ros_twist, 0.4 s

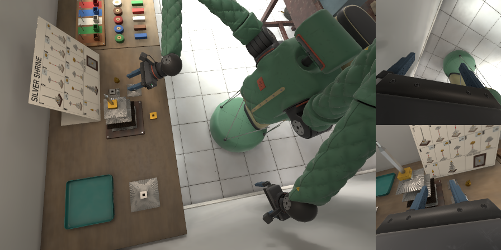R 799 -223 198, 86 -20 -47, -23 -97 0, 54. L 440 455 131, 0 0 -100, 0 -100 0, 110. Base. Camera 772 230 880, -19 -25 -95, -92 38 9

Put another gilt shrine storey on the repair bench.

right_twist: {linear: {x: 0.092, y: 0.145, z: 0.118}, angular: {x: 0.00, y: 0.00, z: 0.00}}
right_gripper: {position: 0.054}
left_twist: {linear: {x: 0.000, y: 0.000, z: 0.000}, angular: {x: 0.00, y: 0.00, z: 0.00}}
left_gripper: {position: 0.110}
cmd_vel: {linear: {x: 0.000, y: 0.000}, angular: {z: 0.000}}
